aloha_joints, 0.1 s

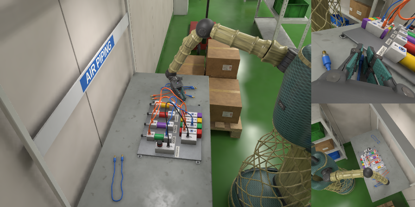R joints 109 30 -15 80 39 -92 13, 631 -444 20, -28 89 -37, 95 30 0, 13. Torso joints 716. Base. Camera 864 862 1078, -2 -77 -64, -100 6 -4
[1.904, 0.516, -0.255, 1.394, 0.677, -1.606, 0.235, 0.12, 0.716, 0.000, 0.000, 0.000]

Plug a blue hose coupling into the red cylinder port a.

[1.929, 0.515, -0.263, 1.405, 0.666, -1.605, 0.232, 0.00, 0.716, 0.000, 0.000, 0.001]
